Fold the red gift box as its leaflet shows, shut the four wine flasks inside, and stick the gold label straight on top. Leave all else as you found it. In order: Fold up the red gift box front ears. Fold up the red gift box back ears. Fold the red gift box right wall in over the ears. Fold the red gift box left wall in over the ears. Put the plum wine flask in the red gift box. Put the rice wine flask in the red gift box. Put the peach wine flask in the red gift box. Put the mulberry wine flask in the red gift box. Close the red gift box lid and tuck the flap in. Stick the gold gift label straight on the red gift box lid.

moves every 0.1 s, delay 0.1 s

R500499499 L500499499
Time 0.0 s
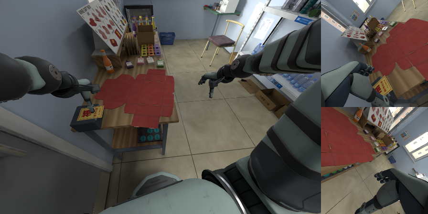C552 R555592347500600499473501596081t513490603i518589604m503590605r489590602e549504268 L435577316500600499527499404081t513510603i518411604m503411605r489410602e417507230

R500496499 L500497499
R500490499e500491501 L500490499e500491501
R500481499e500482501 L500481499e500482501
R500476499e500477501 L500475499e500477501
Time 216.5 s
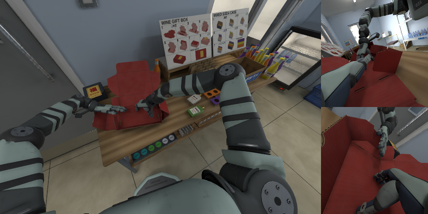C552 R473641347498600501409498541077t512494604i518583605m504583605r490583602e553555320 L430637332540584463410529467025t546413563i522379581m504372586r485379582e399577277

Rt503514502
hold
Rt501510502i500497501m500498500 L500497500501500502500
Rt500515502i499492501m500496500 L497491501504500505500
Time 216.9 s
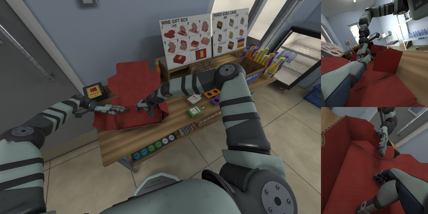C552 R473641347498600501409498541076t513495605i518583605m504583605r490583602e553555320 L430637332540584463410529467025t546413563i522379581m504372586r485379582e399577277

Rt500502500i499500500m499500500 L493482503507499508500
Ri500503499m499502500 L490473505510499512500
Rt501503500 L488469506511499514500
L487468505511498515500
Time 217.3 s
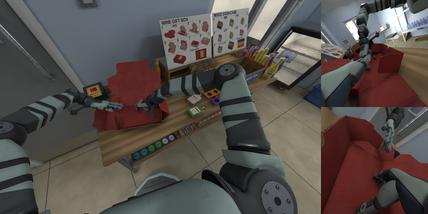C552 R473641347498600502409497541076t512493604i517581606m503582605r490583602e554555320 L427631334531591471408522469025t546413563i522379581m504372586r485379582e397566275

Rt501506501m500502500 L482472505510498515500
Rt502507501 L476477506508497516500
L469483508506496516500
Rt502508502m500499500 L463487508505495516500
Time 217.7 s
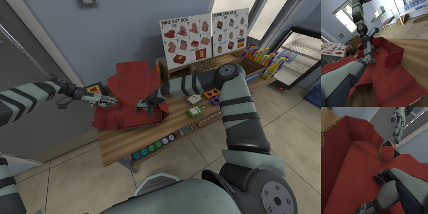C552 R473641347498600502409497541079t512493603i518583605m503584605r490583602e554555320 L417619337508599487406503467025t546413563i522379581m504372586r485379582e398549270

L461492508504495515500
Rt502508502 L463496508503495514500
L470507508502496511500
Rt502509502 L481522507501497507500
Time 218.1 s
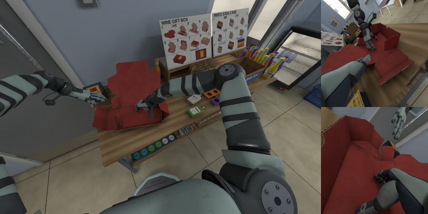C552 R473641347498600502409497541078t512493604i518583605m503583605r490583602e554555320 L400616341488599493409486460025t546413563i522379581m504372586r485379582e401544270

Rt502509502 L495530506
Rt502510502 L509526506
L521516506
Rt502511502 L530507506e507499505
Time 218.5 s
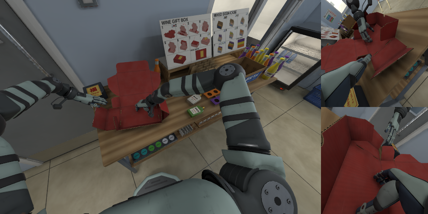C552 R473641347498600502409498541078t512493604i518583605m503583605r490583602e554555320 L399627343485599493411483458025t546413563i522379581m504372586r485379582e402549274

Rt502512502 L534502506e508496504
L533500506e510496505
Rt503512502 L531500506e511497506
L529499506e510498506
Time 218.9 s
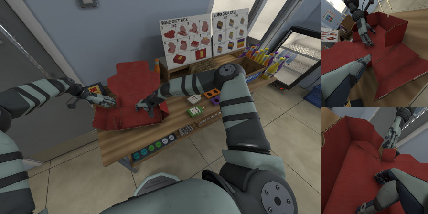C552 R473641347498600502409498541077t512494604i518583605m503583605r490583602e553555320 L412628346484599493411483458025t546413563i522380581m504372586r485379582e405548276

Rt503512502 L527499499499503502500
L523498486498508505500
Rt502513502 L522499479497512508500m500499500
L523501479497513509500
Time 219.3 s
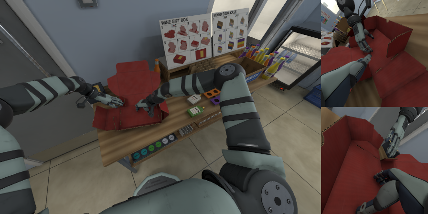C552 R473641347498600501409498541077t513494604i518583605m503583605r490583602e553555320 L421628344481598492409479463024t546413563i522380581m503372586r485379582e410544276

L522503483497512509500
Rt503513502 L517503488498510507500
L510502494499506504500m500500499
Rt502514502 L504502498m500499499
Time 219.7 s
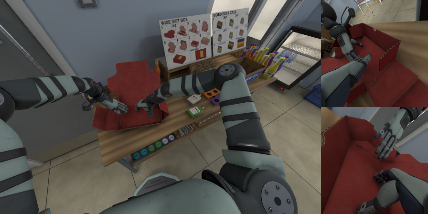C552 R473641347498600501409498541076t513495604i518583605m503583605r490583602e553555320 L429628337468594494408467480025t546413563i522380581m503371586r485379582e418536277

Lm501500500
Lm500501500
Lm500501500
R503511498t501509501i500498500m500498500r500497500 Lm499500500
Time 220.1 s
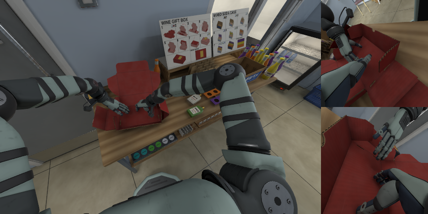C552 R473641347498600501409498541076t513495604i518583605m503583605r490583602e553555320 L430628336467594494408466482025t546413563i522380581m504372586r485379582e419536277

R503506498t500508500i500494500m500494500r500494500 L500500500m500499500
R503500499t500510500i500491500m500491500r500491500
R502490500502499502500t500512500i500490500m500490500r500490500
R501479502503496501500t500514501i500489500m500489500r500489500e507492497
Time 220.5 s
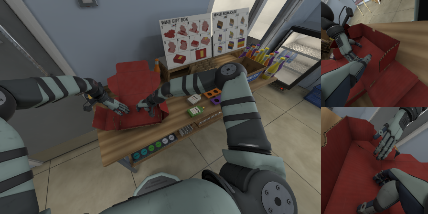C552 R474640347498600501409498540068t513497604i518578605m503578605r490578602e554554319 L430628336467594494408466482025t546413563i522380581m503370585r485379582e419536276

R501473504506491498500t500512500i500489500m500489500r500489500
R501473507508488495500t500502500i500499500m500499500r500495500 L501499498
R502476509509486494500t501514498i500494499m500497499r500496500 L502503499
R502479510509485493500t500499500i500498500m500498500r500499500 L505508500
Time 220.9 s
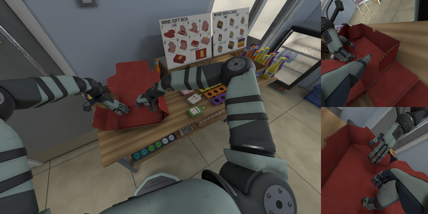C552 R474630350502599510404499528044t513511604i518567605m503567605r490565602e555548317 L430628336467594494408466481025t546413563i522380581m504371586r485379582e419535276

R504482510510484493500t500502500i500495500m500495500r500497500 L508513501
R507485508509484494500t500499500i500499500m500498500 L510515502
R509489508509484495500t501520496i500490498m500496499 L509516501
R511493508509485495500t500501500i500499500m500499500 L508515500
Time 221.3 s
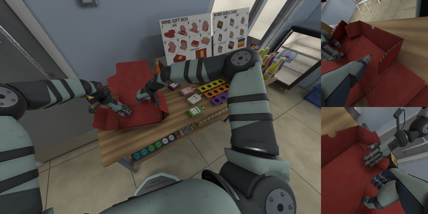C552 R477623354507597524400506505035t513515604i518562605m503563605r490563602e553542314 L433634337467594494408466482025t546413563i522380581m504371586r485379582e421538278

R512495507508486495500t500504500i500498500m500498500 L504514500
R513496506506489496500t499492502i500504501m500500501 L501512500500501500500
R515497505504493498500 L500510499m500503503
R517499504502497499500 L501509498m499503503
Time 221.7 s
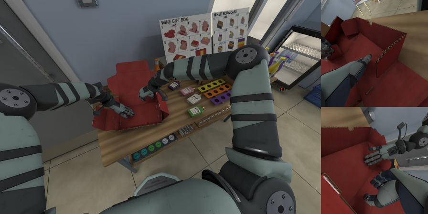C552 R482621358507593535402512487029t513519604i518560605m503562605r490563602e554539313 L435639337467594494407467482026t546413563i522380581m504369584r485379582e421542281

R518499505501499500500 L501508498m500503502
R518500505501500500500e514504500 Lm500503503
R518500504 Lm500503503
R518500504 Lm500505506
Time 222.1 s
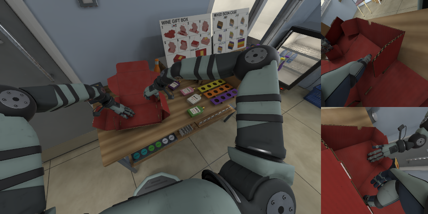C552 R489620360507593537402513486032t512517605i518561605m503562606r490563602e560539312 L435640338469595495407469482026t546413563i522380581m504369582r485379582e420543281

R515500506
R511502508501500500500 Lm499506507
R505504511
R501506514501500500500 Lm500506507
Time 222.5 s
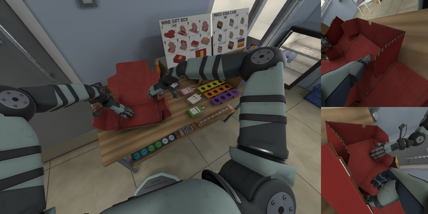C552 R494621363507592538402513486032t512517605i518561605m503562606r490563602e564540312 L435640338470595495407469482026t546413563i522380581m504369583r485379582e420543281

R499506514 Lm500506508
R499505513501500501500
R500504510 Lm499504506
R500503507 Lm499505506
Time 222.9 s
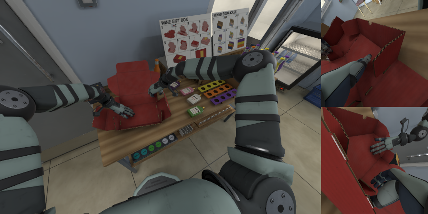C552 R494623369507592539402513486032t512517605i518561605m503562606r490563602e562542314 L435639338470595496406470482026t546413563i522380581m504369584r485379582e419543281

Lm499506507
hold
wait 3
R501500501 Lm499506506
hold
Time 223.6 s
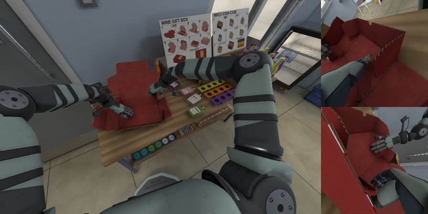C552 R494624370506592539402513486032t512517605i518561605m503562606r490562602e561543314 L435639338470595496406470482026t546413563i522380581m504370584r485379582e419543281

Lm499507506
hold
hold
Rt502503500i500499500 Lm499504505
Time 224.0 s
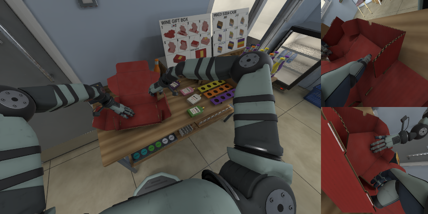C552 R494624370506592539402513486032t512517605i518561605m503562606r490562602e561543314 L435639338470595496406470482025t546413563i522380581m504370584r485379582e419543281

Rt505515500i500491501
Rt507525496i500483496
Rt505521496i500482495 Lm499505507
Ri499482493 Lm499506507
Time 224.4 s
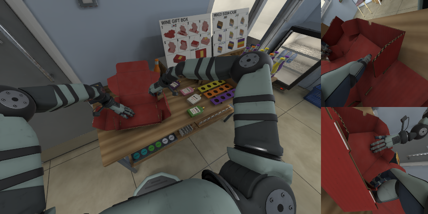C552 R494624370506592539402513486010t518534604i518549604m503562606r490563602e561543314 L435640338470595495406470482026t546413563i522380581m504369583r485379582e419543281

Rt502509497i499484493 Lm499508509
Rt502515494i499484491 Lm499509510
Rt502521490i499484491
Rt503527485 Lm500509510
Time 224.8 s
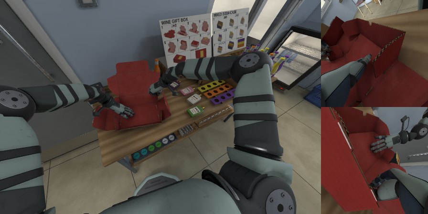C552 R494624370506592539402513486007t518534604i517545602m503562606r490563602e561544314 L435639338470595496406470482025t546413563i522380581m503370584r485379582e419543281

Rt503528484 Lm500508509
Rt504527484i498484491 Lm500508508
hold
hold
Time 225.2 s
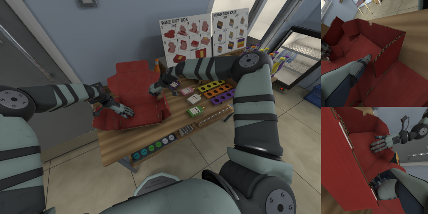C552 R494624370506592539402513486005t519538603i518547603m503562606r490563602e561544314 L435639338470595496406470482025t546413563i522380581m504371585r485379582e419543281

R501500499 L500509498m499509508
L499511498m499509509
R502500498 L499512497
R502501496501500500500 L500513497
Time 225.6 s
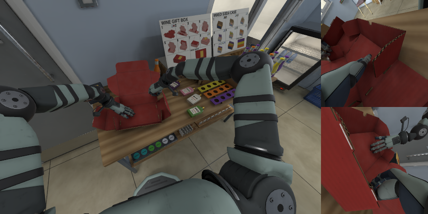C552 R494624370506592539402513486004t519538603i518548603m503562606r490563602e561544314 L435640338471596496406471482025t546413563i522380581m504370584r485379582e419543281

R502501494502500500500 L500512497497499506500
R502502492502500500500
R503503491503500501500
R503504490503500501500 Lm498511512
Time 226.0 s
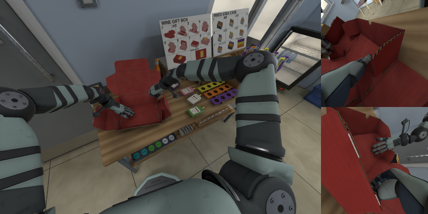C552 R495625368506591542402513486004t519538603i518548603m503562606r490562602e563543314 L435640338472596496406472481026t546413563i522380581m504369583r485379582e418544281

R504506489503500500500 Lm498512512
R503507488503500500500 Lm498513513
R503508489503500501500
R503509490503500501500 Lm497513513
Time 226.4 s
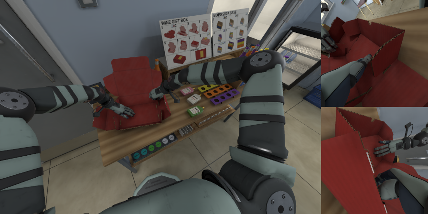C552 R496626363505588547402512487004t518538603i518548603m503562606r490563602e566542313 L435640338472596497406472481026t546413563i522380581m504370584r485379582e418544281

R503510490503500500500
R503511491503500500500 Lm497514514
R503511492503500501500
R503511494503501501500
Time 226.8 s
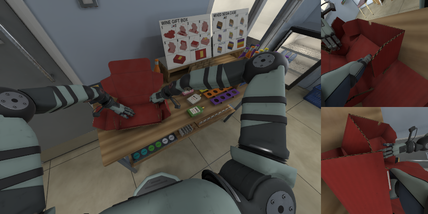C552 R496630359504586551402512488004t519538603i518548603m503562606r490562602e568543313 L435640339472596497406472481026t546413563i522380581m504370584r485379582e418544282

R502511496e503509503 Lm498515514
R502510497501500500500e502508503
R502508499501500500500
R502507500
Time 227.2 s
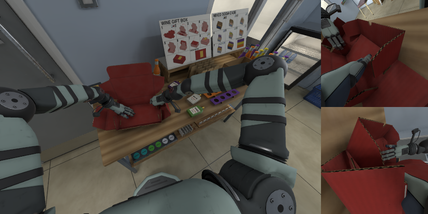C552 R496632357503584554401511488004t518538603i518548603m503562606r490562602e570545313 L435640339473596497406473481025t546413563i522380581m504371585r485379582e418544282

hold
hold
L499506498m498515514
L499499497
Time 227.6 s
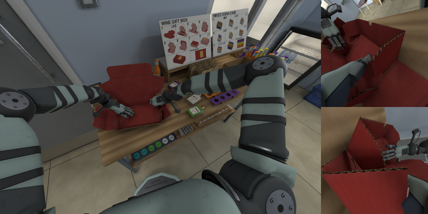C552 R496632357503584555401511489004t518538603i518548603m503562606r490562602e570546314 L435640339473596497406473482025t546413563i522380581m504371585r485379582e418544282

L499488497497499506500
L498477497498499504500
L497471495500500497500m500510507
R503505500 L497470492502501490500m501494495
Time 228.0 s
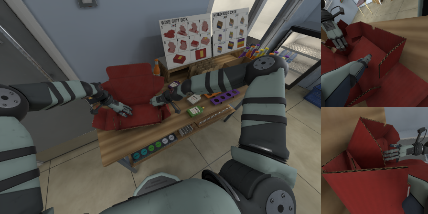C552 R496632356503584554401511488004t518539602i518548603m503562606r490563602e570545312 L435633337470595495406470482018t546413563i522380581m502385598r485379582e419540279

L497474491503500485500m502489491
L497480490503500483500m502489491
L499490489503500482500m501493493e465512482
L500498487503500482500m500495495e465518483
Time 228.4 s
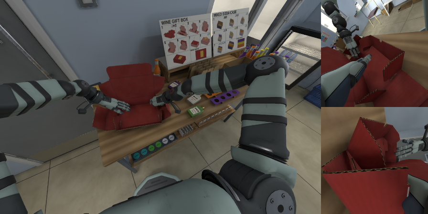C552 R496632356503584554401511488004t518539602i518548603m503562606r490562602e571545312 L435624334489599498402489481022t546413563i522380581m503376591r485379582e409537271

L501505486503500482500m500497496
L502507486504500482500
L502509486504500482500
L502510487503500482500
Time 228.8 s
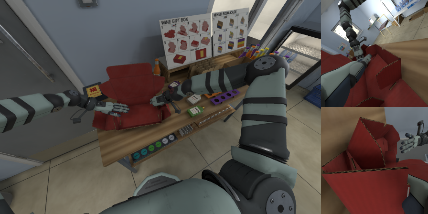C552 R497632356503584554401511488004t518539602i518548603m503562606r490562602e571545312 L436625328518598504404519481024t547413563i522380581m504373588r485379582e395544264

L499514489503501482500m500501500
L496518492503500484500
L496519496503500489500m500497496
L498517499502500494500
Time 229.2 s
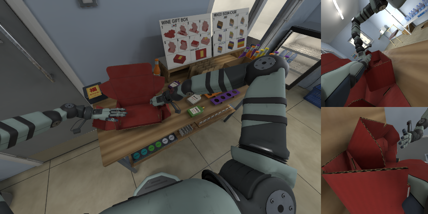C552 R497632356503584554401511488004t518539602i518548603m503562606r490562602e571545312 L436631324541591508411542483022t547413563i522380581m504376592r485379582e386558260

L500512502
L500506504
L500502508
L499501511499500500500
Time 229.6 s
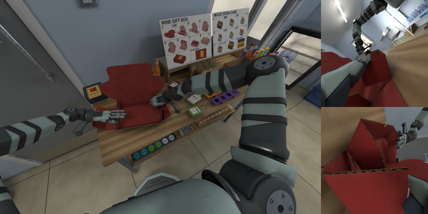C552 R497632356503584554401511488004t518539602i518548603m503562606r490563602e571545312 L435635325545589509412545484023t547413562i522380581m504374589r485379582e385564261

L499502512498500500500
L499503513496500500500
L499504513495500499500
L499504513495500499500
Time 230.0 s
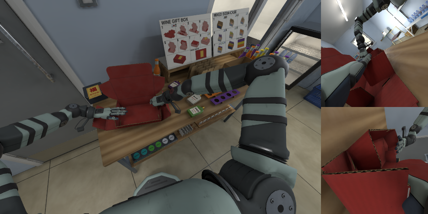C552 R496632356503584554401511488004t518539602i518548603m503562606r490563602e571545312 L435636331545589505413545482023t547413562i522380581m504374589r485379582e388567265

L499504511496499499500
L500504510496499499500
L499506509495500499500
L499507508495500500500t499500501
